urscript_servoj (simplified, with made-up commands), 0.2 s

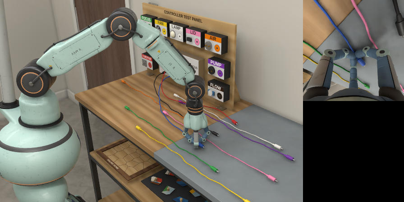R joints 40 51 85 7 39 27, 420 -370 -3, 0 0 -100, 31 -95 0, 0, tips 0 -1 130, 9 7 130, -8 5 130. Torso joints 290. Base. Camera -430 -1259 828, 53 72 -45, 79 -62 -7
servoj([0.6927, 0.8844, 1.4917, 0.1225, 0.6783, 0.4672])
rq_move(255)
set_thumb([0.000, -0.001, 0.130])
set_index([0.009, 0.007, 0.130])
set_middle([-0.008, 0.005, 0.130])
set_torso([0.290])
set_base([0.000, 0.000, 0.0000])

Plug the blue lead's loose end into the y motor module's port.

servoj([0.6946, 0.8586, 1.4992, 0.1204, 0.6968, 0.4683])
set_thumb([0.000, 0.009, 0.122])
set_index([-0.005, -0.003, 0.118])
set_middle([0.005, -0.003, 0.119])
set_base([0.000, 0.000, -0.0001])
